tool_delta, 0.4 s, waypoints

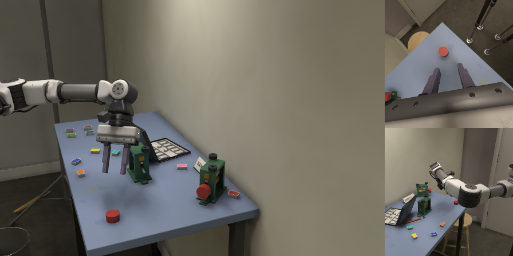R -216 492 981, -9 86 -51, -99 -1 16, 40. Base. Camera 603, 0 35 94, 100 0 0

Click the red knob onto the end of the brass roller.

R533483592515528482512 B500500500
